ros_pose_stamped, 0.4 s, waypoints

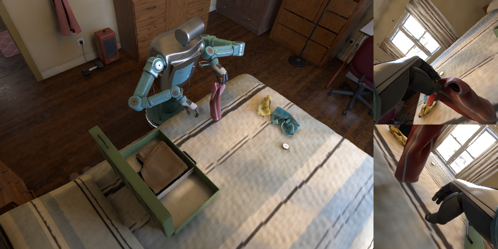R 504 -189 120, 18 8 -98, 90 40 20, 40, tips 15 19 124, 21 74 126, 4 74 125. L 547 10 340, 34 4 -94, -93 -11 -34, 1, tips 14 -35 124, 21 -53 124, 4 -50 127. Base. Camera 1235 -1018 1409, -42 45 -79, 66 75 7
right_pose: {position: {x: 0.5038, y: -0.1894, z: 0.1202}, orientation: {x: 0.543, y: 0.834, z: 0.083, w: 0.054}}
right_gripper: {position: 0.0400}
right_thumb: {thumb_x: 0.0154, thumb_y: 0.0191, thumb_z: 0.1245}
right_index: {index_x: 0.0212, index_y: 0.0738, index_z: 0.1257}
right_middle: {middle_x: 0.0040, middle_y: 0.0744, middle_z: 0.1254}
left_pose: {position: {x: 0.5473, y: 0.0102, z: 0.3397}, orientation: {x: -0.736, y: 0.654, z: -0.114, w: 0.130}}
left_gripper: {position: 0.0013}
left_thumb: {thumb_x: 0.0144, thumb_y: -0.0350, thumb_z: 0.1241}
left_index: {index_x: 0.0205, index_y: -0.0526, index_z: 0.1245}
left_middle: {middle_x: 0.0040, middle_y: -0.0500, middle_z: 0.1266}
base: {forward: 0.0000, left: 0.0000, turn_left: 0.000}

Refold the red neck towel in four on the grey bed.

right_pose: {position: {x: 0.5054, y: -0.1816, z: 0.1171}, orientation: {x: 0.541, y: 0.835, z: 0.085, w: 0.055}}
right_gripper: {position: 0.0397}
right_thumb: {thumb_x: 0.0153, thumb_y: 0.0193, thumb_z: 0.1245}
right_index: {index_x: 0.0213, index_y: 0.0747, index_z: 0.1257}
right_middle: {middle_x: 0.0040, middle_y: 0.0743, middle_z: 0.1255}
left_pose: {position: {x: 0.5458, y: 0.0082, z: 0.3361}, orientation: {x: -0.743, y: 0.647, z: -0.113, w: 0.132}}
left_gripper: {position: 0.0001}
left_thumb: {thumb_x: 0.0174, thumb_y: -0.0540, thumb_z: 0.1171}
left_index: {index_x: 0.0198, index_y: -0.0431, index_z: 0.1203}
left_middle: {middle_x: 0.0048, middle_y: -0.0404, middle_z: 0.1214}
base: {forward: 0.0006, left: -0.0003, turn_left: -0.001}
